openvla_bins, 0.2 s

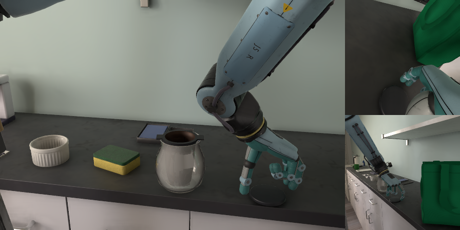R 190 137 699, 0 94 34, 97 -8 24, 84, tips 15 -3 125, 24 96 125, 6 96 126, -10 41 66, -22 39 59. Camera 395, 0 -94 -34

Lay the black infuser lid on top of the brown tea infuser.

128 135 131 129 128 127 216 128 127 128 128 128 128 128 128 128 128 127 129 128 128 128
